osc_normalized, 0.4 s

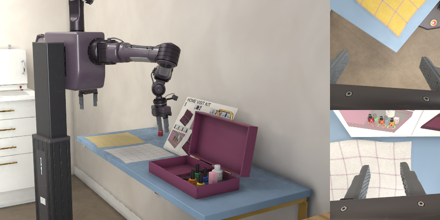R 347 -297 126, 14 -3 -99, -18 -98 1, 46. L 296 269 181, 0 0 -100, -96 -27 0, 110. Base. Camera -1158 -1817 607, 70 70 -18, 71 -71 0

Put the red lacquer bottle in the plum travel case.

[0.346, 0.475, 0.009, 0.001, 0.000, 0.325, 0.17, 0.000, 0.002, 0.000, 0.000, 0.000, 0.000, -1.00, 0.000, 0.000, 0.000]
